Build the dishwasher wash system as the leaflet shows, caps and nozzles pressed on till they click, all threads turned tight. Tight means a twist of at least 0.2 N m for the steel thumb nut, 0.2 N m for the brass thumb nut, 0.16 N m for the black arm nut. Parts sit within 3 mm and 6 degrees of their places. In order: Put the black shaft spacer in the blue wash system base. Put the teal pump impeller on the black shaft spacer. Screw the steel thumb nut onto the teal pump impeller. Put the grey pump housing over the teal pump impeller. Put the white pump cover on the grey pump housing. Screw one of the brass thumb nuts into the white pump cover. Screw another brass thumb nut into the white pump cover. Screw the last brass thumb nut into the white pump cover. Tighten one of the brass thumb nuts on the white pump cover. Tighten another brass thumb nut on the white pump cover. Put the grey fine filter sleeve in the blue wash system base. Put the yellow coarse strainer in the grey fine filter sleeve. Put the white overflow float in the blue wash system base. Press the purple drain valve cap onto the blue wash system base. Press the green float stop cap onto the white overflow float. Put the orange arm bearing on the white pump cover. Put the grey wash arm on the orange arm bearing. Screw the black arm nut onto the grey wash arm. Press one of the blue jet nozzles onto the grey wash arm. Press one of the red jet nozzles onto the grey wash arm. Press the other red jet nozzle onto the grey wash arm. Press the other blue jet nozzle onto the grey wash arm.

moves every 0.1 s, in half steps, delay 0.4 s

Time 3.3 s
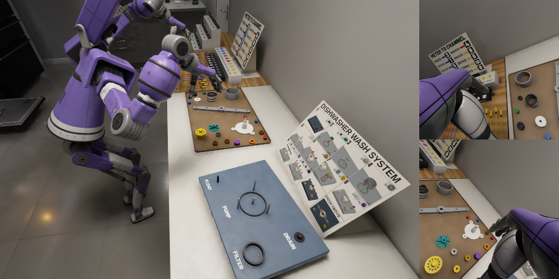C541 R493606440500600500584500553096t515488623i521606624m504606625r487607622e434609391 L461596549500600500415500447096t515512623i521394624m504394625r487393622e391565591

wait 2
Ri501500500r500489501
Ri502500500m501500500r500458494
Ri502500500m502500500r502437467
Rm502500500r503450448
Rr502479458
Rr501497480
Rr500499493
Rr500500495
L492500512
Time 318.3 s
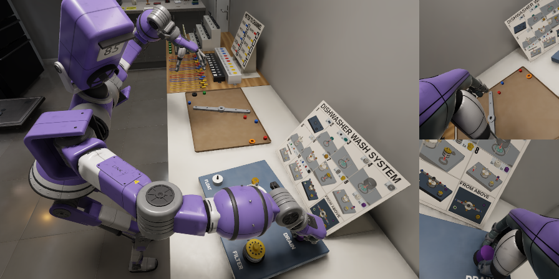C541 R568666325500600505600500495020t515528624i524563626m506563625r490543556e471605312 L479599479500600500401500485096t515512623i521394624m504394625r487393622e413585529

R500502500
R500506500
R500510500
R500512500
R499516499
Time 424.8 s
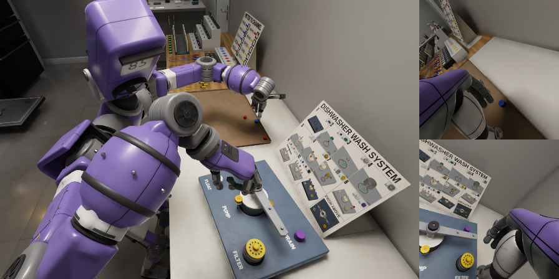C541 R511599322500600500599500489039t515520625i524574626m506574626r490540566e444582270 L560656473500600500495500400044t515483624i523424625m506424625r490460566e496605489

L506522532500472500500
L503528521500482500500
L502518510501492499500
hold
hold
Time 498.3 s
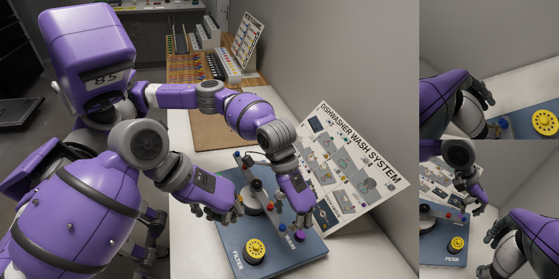C541 R500599306500600500599500489039t515520625i524574626m506574626r490540566e433582254 L547626320500600500446500584039t515480625i524426625m506426625r490460566e500589405

L500480500t500501500
hold
hold
hold
hold
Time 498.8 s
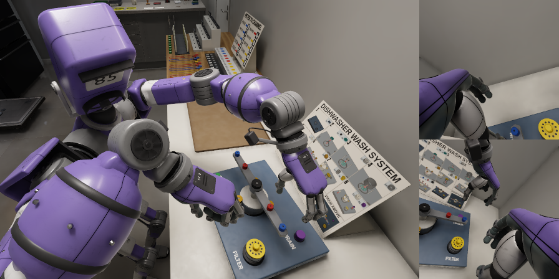C541 R500599306500600500599500489039t515520625i524574626m506574626r490540566e433582254 L547611320500600500446500584070t515496625i524411625m506411625r490460566e497580402

hold
hold
hold
hold
hold
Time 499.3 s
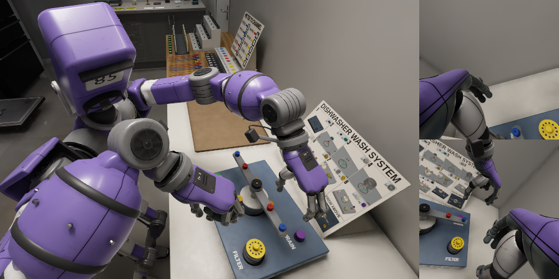C541 R500599306500600500599500489039t515520625i524574626m506574626r490540566e433582254 L547611320500600500446500584070t515496625i524411625m506411625r490460566e497580402

hold
hold
hold
hold
hold
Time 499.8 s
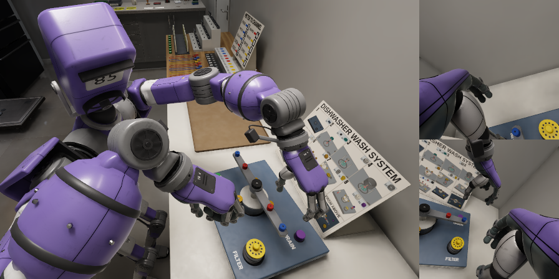C541 R500599306500600500599500489039t515520625i524574626m506574626r490540566e433582254 L547611320500600500446500584070t515496625i524411625m506411625r490460566e497580402

done
